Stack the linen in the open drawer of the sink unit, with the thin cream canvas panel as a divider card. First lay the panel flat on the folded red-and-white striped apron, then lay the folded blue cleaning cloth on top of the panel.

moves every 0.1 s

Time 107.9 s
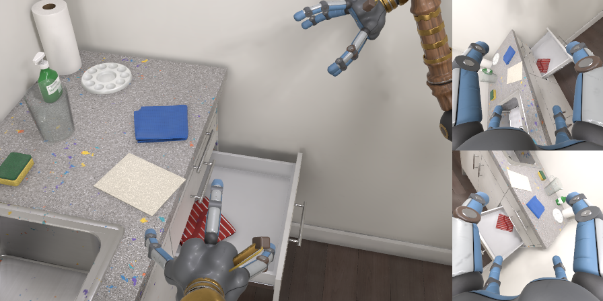C544 R559673527419556485482500598196t500390679i609500679m500609679r391500679e660721502 L490686380501550586599511492196t500610679i610500679m500390679r390500679e544708250

R501499499 L501499499
Ri503500499r497500499
Ri513500494r487500494
Ri523500489r477500489
Ri526500486r474500486
Ri521500486r479500486
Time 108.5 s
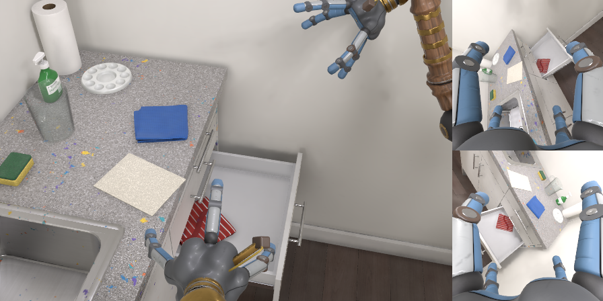C544 R559673527419556485482500598196t500390679i636500666m500609679r364500666e660721502 L490686380501550586599510492196t500610679i610500679m500390679r390500679e544708250

Ri514500489r486500489
Ri505500495r495500495
Ri506500494r494500494
Ri503500497r497500497
R501501498i503500497r497500497 L501502498
R501508498e499509500 L501509498e500510501
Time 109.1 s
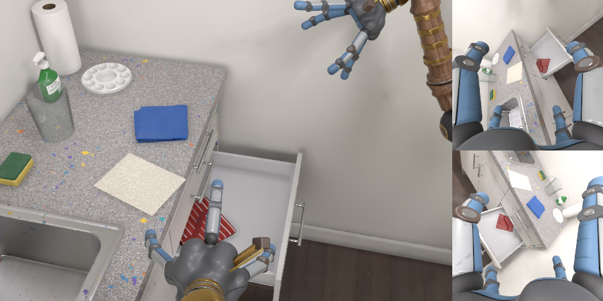C544 R559674527419556485482500598196t500390679i639500664m500609679r361500664e660721501 L490687380501550586599511492196t500610679i610500679m500390679r390500679e544708250

R501516498i503500497r497500497e499518501 L501517498e499518501
R500523499e499523500 L500523499e500523501
R500524499e498524498 L500524499e501523501
R501523499i506500495r494500495e498523498 L501523499e501523501
R501520498i506500495e499521500 L501521499e500521501
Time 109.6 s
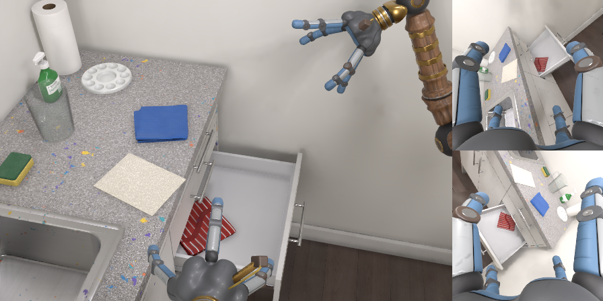C544 R559687527419556485482500598196t500390679i638500665m500609679r362500665e660733500 L490700380501550586599510492196t500610679i610500679m500390679r390500679e545720251

R501518498e499519501 L501519499e499519500
R501513499i505500496r495500496e499516504 L501514498e497517500
R501506499i505500496r495500496e499509505 L501506498e496510500
Ri505500496r495500496
Ri504500496r496500496
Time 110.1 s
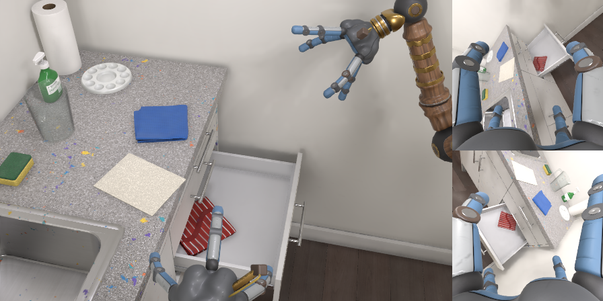C544 R559692527419556485482500598196t500390679i644500660m500609679r356500659e660740502 L490705380501550586599510492196t500610679i610500679m500390679r390500679e544726250

Rr498500498
Ri503500497r497500497
R500499498t500503500i503500497m500498500r497500497
R497500495503498500500t500508500m500493500
R492501491506496500500t500512500m500488500
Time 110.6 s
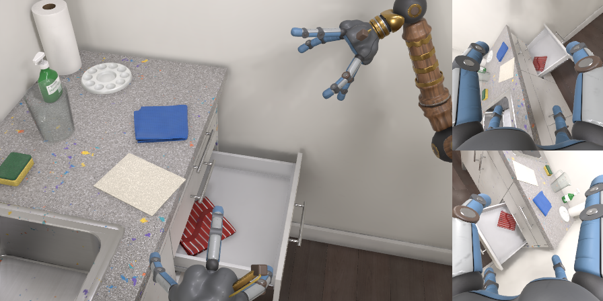C544 R558692526419557485480497598188t500396679i642500661m500604679r357500661e660740502 L490705380501550586599510492196t500610679i610500679m500390679r390500679e544726250

R486503485509494499500t500510500m500489500
R481505481512492499500t500507500m500489500
R479505479514490499500t500505500m500496500
R478505478515490499500t500505500m500496500
R477505477515490499500t500497500m500496500r497500497e489496504
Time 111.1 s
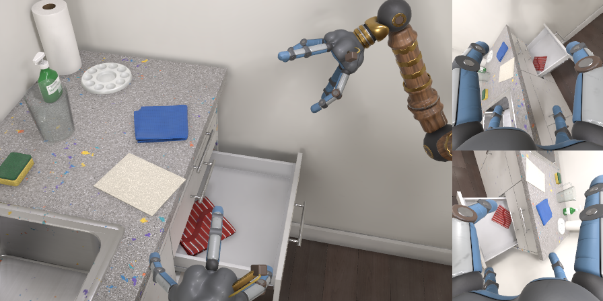C544 R547696516422562487464474590164t500408679i642500661m500592679r358500661e654740503 L490705380501550586599510492196t500610679i610500679m500390679r390500679e544726250

R477506477515489499500t500508502i502500498m500479501r499500499
R478505477515489499500t500501500i504500496m500499500r496500497
R478505477515490499500t500508500i504500496m500492500r496500497
R478505478514490499500t500499499i503500497m500509499r496500496
R477506477514490499500t500499499
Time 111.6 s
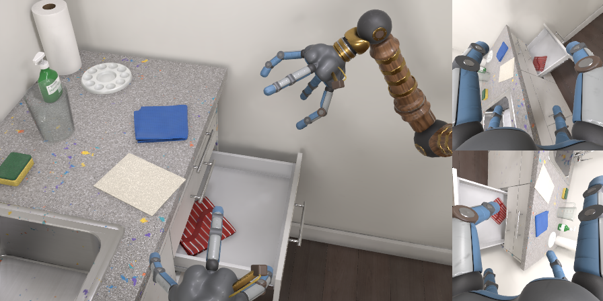C544 R534699504426567489447452570154t500412680i640500663m500585680r356500660e647737505 L490705379501550586599510492196t500610679i610500679m500390679r390500679e544726250

R477506477515490499500i503500497r498500498e486492507
R478505477515490499500i507500494r497500497
R478505478515489499500
R478506477515489499500i508500493r495500496
R478506477514490499500i503500497
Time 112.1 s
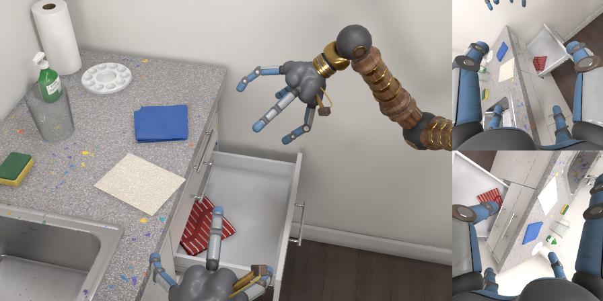C544 R522703492429571495434437542159t500411679i646500658m500590679r356500659e639733508 L490705379501550586599510492196t500610679i610500679m500390679r390500679e544726250

R478505477514490499500r497500497
R477505477515490499500e481487507
R477505477515490499500e481486507
R478506477515490499500e480487506
R478506478515489499500
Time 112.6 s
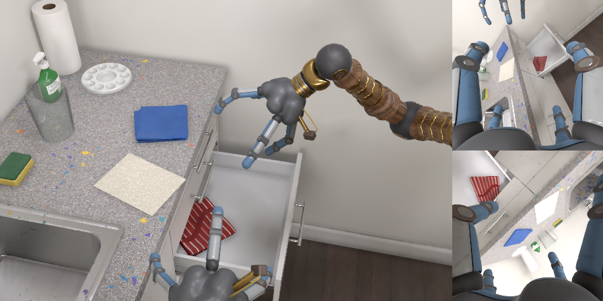C544 R509707480431573502428432509159t500411679i646500657m500590679r354500657e628726511 L490705379501550586599510492196t500610679i610500679m500390679r390500679e544726250

R478506478514489499500
R478505477514490499500
R478505477515490499500
R477506478514489499500
R476507479514489498500e474481502
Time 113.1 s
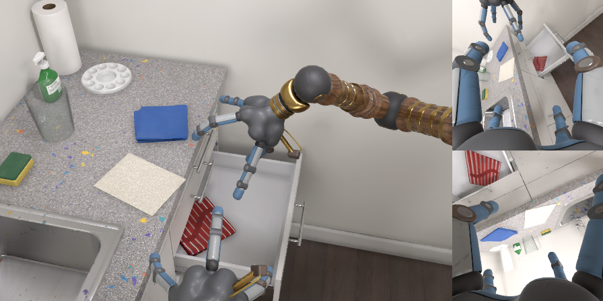C544 R497711469432573507427435478159t500411679i646500657m500590679r354500657e615718513 L490705379501550586599510492196t500610679i610500679m500390679r390500679e544726250

R475507480513489497500e472477502
R474507481512488495500
R473507483511487494500
R472507487509487492500
R472507491507488490500
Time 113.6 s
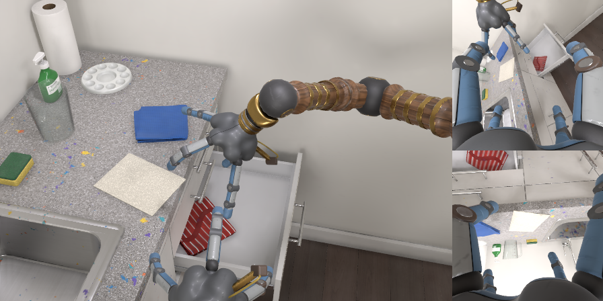C544 R481716460440579509430453446159t500411679i646500657m500590679r354500657e599705513 L490705379501550586599510492196t500610679i610500679m500390679r390500679e544726250

R473507497504489488500
R474507501501490486500
R475506504500490485500
R476506505499490485500e468473487
R477505506500491485500
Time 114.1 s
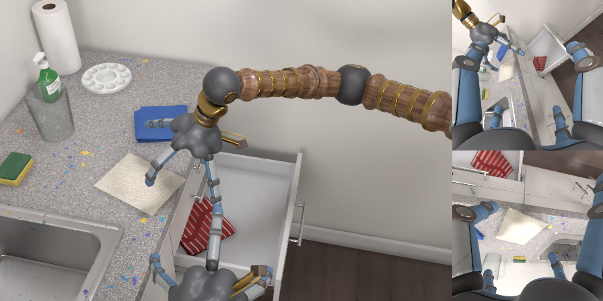C544 R468720460461592502432472433159t500411679i646500657m500590679r354500657e581691507 L490705379501550586599510492196t500610679i610500679m500390679r390500679e544726250

R477505506500491485500
R476506505501490486500
R476507505501490486500
R477507504502490487500
R478508504502491488500
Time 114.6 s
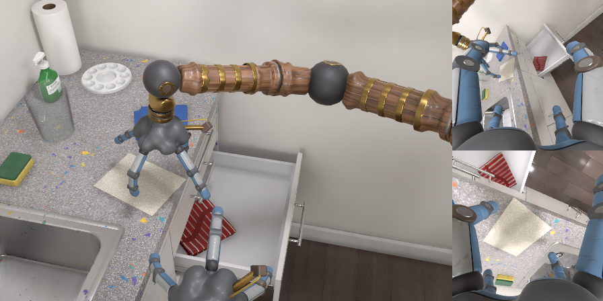C544 R454725463491600498442493419159t500411679i646500657m500590679r354500657e562678492 L490705379501550586599510492196t500610679i610500679m500390679r390500679e544726250

R481510504502493491500
R485512504502495494500
R491513503502497497500
R495512502502499499500
R499508502
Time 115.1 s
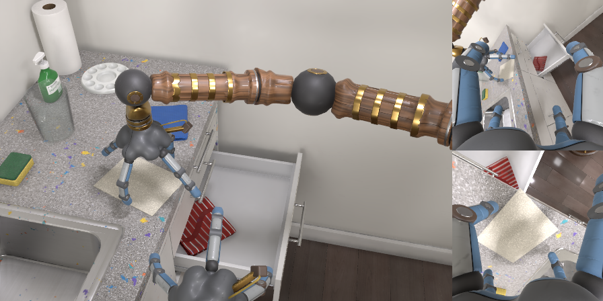C544 R448732464501600500448500415159t500411679i646500657m500590679r354500657e551673477 L490705379501550586599510492196t500610679i610500679m500390679r390500679e544726250

hold
hold
hold
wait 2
R502498500
hold
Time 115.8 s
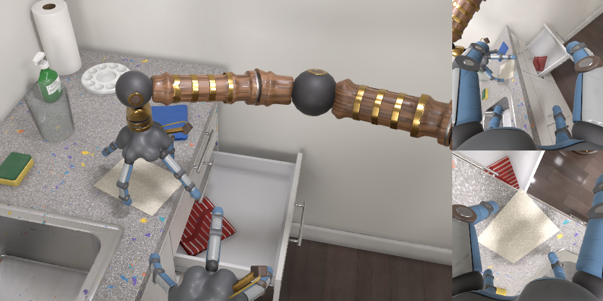C544 R448732465500600500448500415159t500411679i646500657m500590679r354500657e551674477 L490705379501550586599510492196t500610679i610500679m500390679r390500679e544726250

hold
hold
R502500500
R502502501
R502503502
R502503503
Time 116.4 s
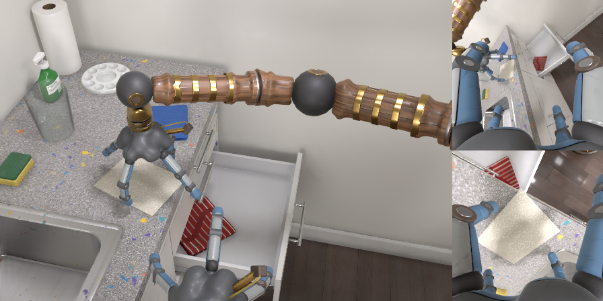C544 R448733465500600500448500415159t500411679i646500657m500590679r354500657e551674478 L490705379501550586599510492196t500610679i610500679m500390679r390500679e544726250

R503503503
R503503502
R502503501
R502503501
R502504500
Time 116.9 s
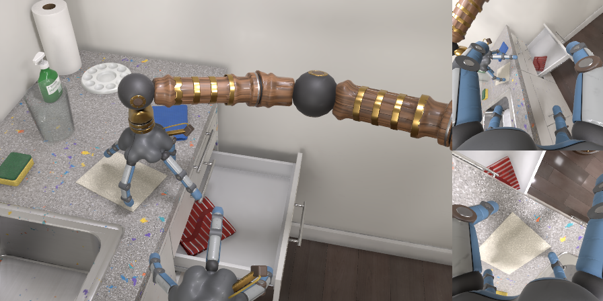C544 R448735466500600500448500415159t500411679i646500657m500590679r354500657e552676478 L490705379501550586599510492196t500610679i610500679m500390679r390500679e544726250

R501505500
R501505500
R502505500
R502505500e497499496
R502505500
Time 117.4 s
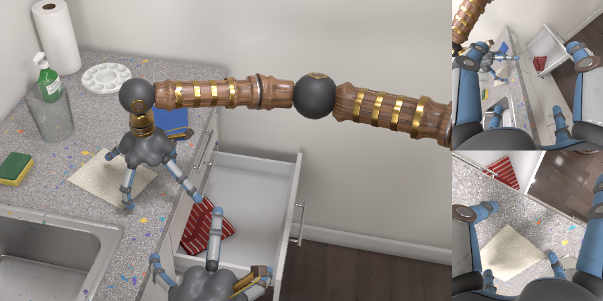C544 R448738466500600500448500415159t500411679i646500657m500590679r354500657e552677478 L490705379501550586599510492196t500610679i610500679m500390679r390500679e544726250

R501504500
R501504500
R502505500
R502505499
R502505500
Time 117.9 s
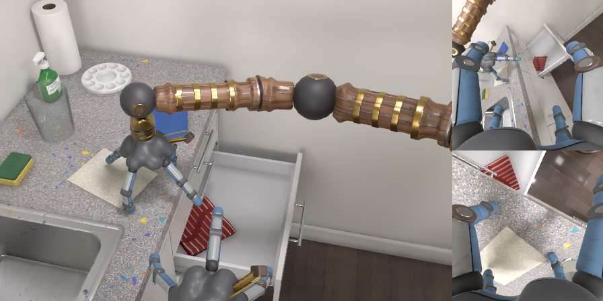C544 R448741466500600500448500415159t500411679i646500657m500589679r354500657e552678478 L490705379501550586599510492196t500610679i610500679m500390679r390500679e544726250

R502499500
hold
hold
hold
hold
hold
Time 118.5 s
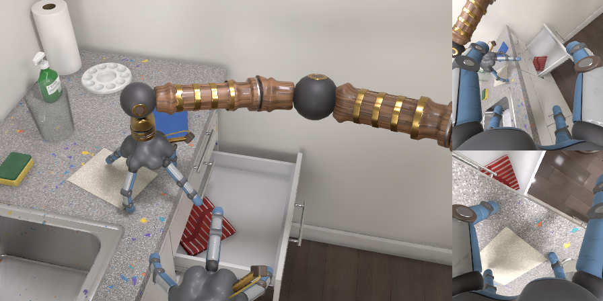C544 R448741466500600500448500415160t500411679i646500657m500590679r354500657e552678479 L490705379501550586599510492196t500610679i610500679m500390679r390500679e544726250

R501491499500499500500t500496500m500503500
R499485497500497500500t500490500m500510500
R496487492500492500500t500486500m500514500
R494493487500487500500t500484500m500516500
R492496484500484500500
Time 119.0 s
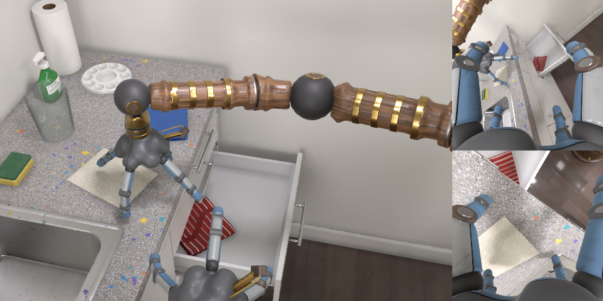C544 R446736462500600500461500408196t500392679i646500657m500608679r354500657e550675475 L490705379501550586599510492196t500610679i610500679m500390679r390500679e544726250

R492497482500483500500
R492498483500483501500
R492500483500483501500
R492502483500483500500
R492502483500483500500
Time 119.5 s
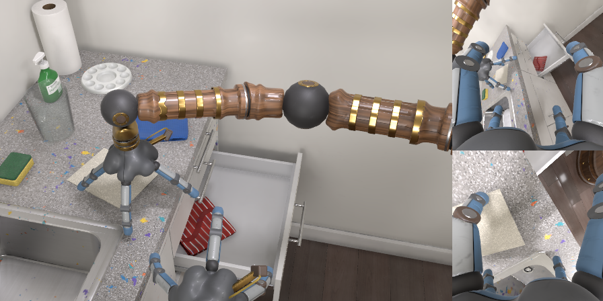C544 R440737452501600500493500400196t500390679i646500657m500610679r354500657e545673465 L490705379501550586599510492196t500610679i610500679m500390679r390500679e544726250

R493502485500484501500
R494502487500486501500
R496502491500490501500
R498501493500494500500
hold
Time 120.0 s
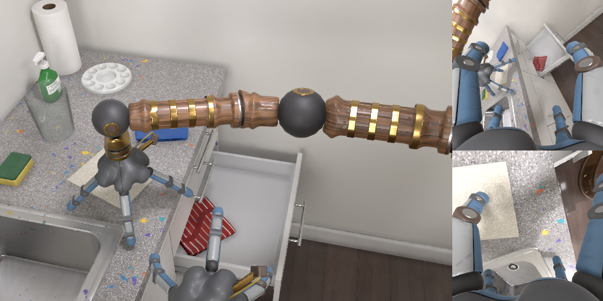C544 R437738447501600500514500401196t500390679i646500657m500610679r354500657e541672457 L490705379501550586599510492196t500610679i610500679m500390679r390500679e544726250

R502499499500499501500
hold
hold
hold
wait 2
R503499500
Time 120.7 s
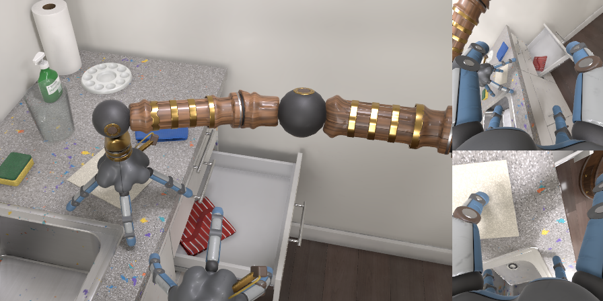C544 R437738447500600500514500401196t500390679i646500657m500610679r354500657e542672457 L490705379501550586599510492196t500610679i610500679m500390679r390500679e544726250

hold
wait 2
R503500501
R503502501
R502504500
R502505500
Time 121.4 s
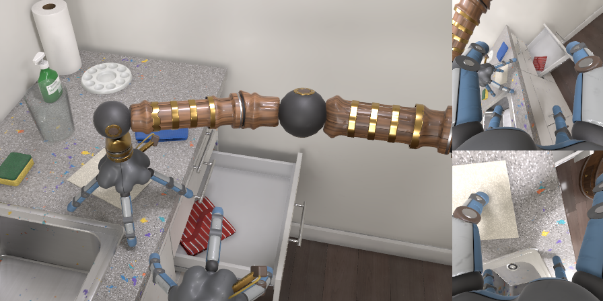C544 R437739447500600500514500401196t500390679i646500657m500610679r354500657e542673458 L490705379501550586599510492196t500610679i610500679m500390679r390500679e544726250

R502505500
R502505500
R503506500
R502499501t500501500
R502498501
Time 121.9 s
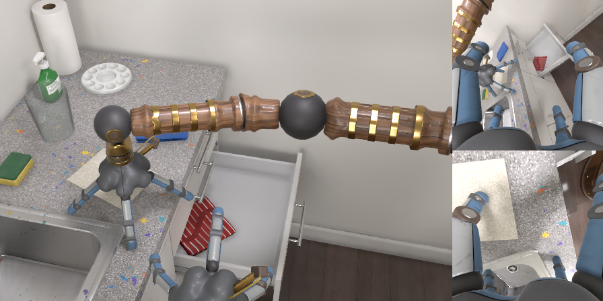C544 R437741447500600501514501401196t500389679i646500657m500610679r354500657e542674457 L490705379501550586599511492196t500610679i610500679m500390679r390500679e544726250

hold
R503499500
hold
hold
R504502500
